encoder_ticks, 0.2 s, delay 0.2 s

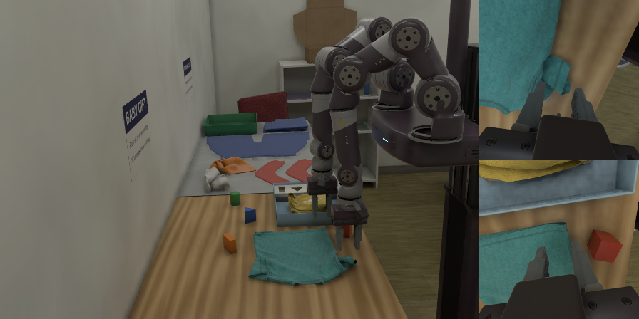R joints -19 29 78 72 -1 0 108, 307 -104 76, 1 0 -100, -100 -3 -1, 34. L joints -21 27 84 76 -1 -7 -66, 262 112 66, 1 -1 -100, -100 -3 -1, 40. Torso joints 837. Base. Camera 528 1400 734, 3 -96 -29, -100 -1 -5
1832,2376,2935,2870,2038,2053,3279,34,1813,2354,3001,2909,2031,1969,1296,40,837,0,0,2048

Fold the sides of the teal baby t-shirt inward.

1831,2368,2943,2866,2038,2058,3279,34,1813,2348,3006,2908,2030,1972,1297,40,832,0,0,2048
